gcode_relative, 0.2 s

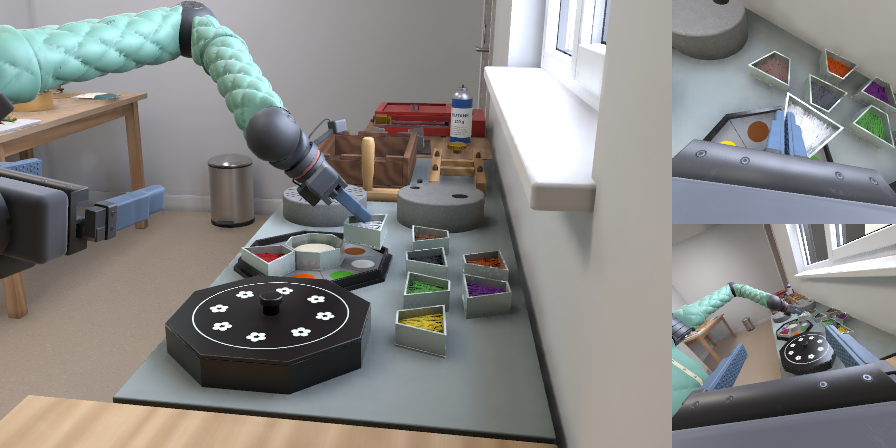R 613 -245 292, 14 99 -7, 98 -15 -12, 110. L 758 379 89, 67 27 -69, 36 -93 0, 2. Camera 914 -762 437, -17 94 -30, 98 17 0

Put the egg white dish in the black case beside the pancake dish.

T1 G91 G1 X-0.1 Y-0.4 Z0.0
T2 G91 G1 X0.1 Y-1.5 Z-4.7 A0.0 B0.0 C0.0 S0.4
